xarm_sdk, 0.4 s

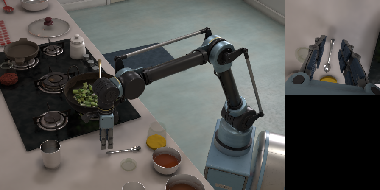R 760 588 985, -1 0 -100, 46 -89 -1, 40. Camera 310 1741 2144, 21 -77 -60, -95 -29 5
arm.set_servo_cartesian([760.3, 587.5, 985.4, -179.7, 0.3, 27.5])
arm.set_gripper_position(280)

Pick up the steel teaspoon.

arm.set_servo_cartesian([764.0, 586.8, 964.4, -180.1, 0.0, 31.5])
arm.set_gripper_position(281)
